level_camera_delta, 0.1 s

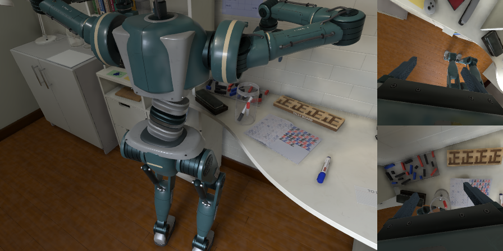R 315 460 1027, 14 97 20, 82 0 -57, 110. L -296 401 1166, 0 100 0, 92 0 -38, 110. Base. Camera 756, -3 63 78, 100 5 0

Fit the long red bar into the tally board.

R502502502500500500500 L502501502500500500500 B524487500
